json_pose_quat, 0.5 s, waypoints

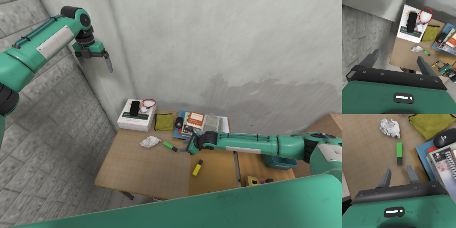R 495 -140 101, 33 51 -80, 83 -56 -1, 46. L 773 247 474, 1 1 -100, -20 -98 -1, 110. Base. Head -8 50. Camera 133 -12 858, 63 -9 -77, -15 -99 0
{"right": {"position": [0.495, -0.140, 0.101], "rotation": [0.155, -0.837, -0.444, -0.278], "gripper": 0.046}, "left": {"position": [0.773, 0.247, 0.474], "rotation": [0.005, -0.995, 0.102, -0.002], "gripper": 0.110}, "base": [0.000, 0.000, 0.000], "head": [-0.146, 0.880]}

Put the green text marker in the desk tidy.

{"right": {"position": [0.532, -0.090, 0.075], "rotation": [0.139, -0.860, -0.391, -0.296]}, "left": {"position": [0.773, 0.247, 0.473]}}
